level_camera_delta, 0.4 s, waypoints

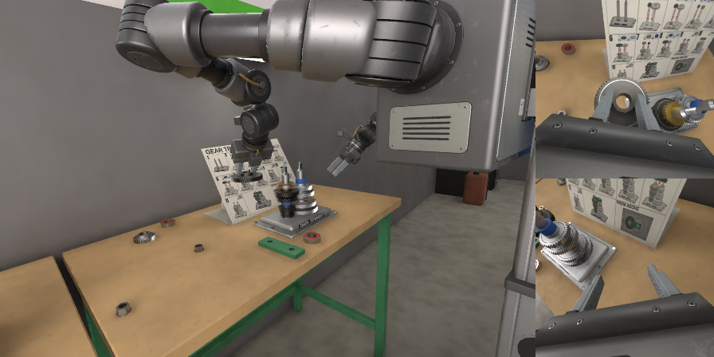R 258 225 1087, -71 71 0, 0 0 100, 76. L -75 150 812, -26 71 65, 93 0 38, 37. Base. Camera 358, -1 22 98, 100 6 0

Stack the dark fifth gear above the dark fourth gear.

R501500500 L581458546501504501463 B500500500
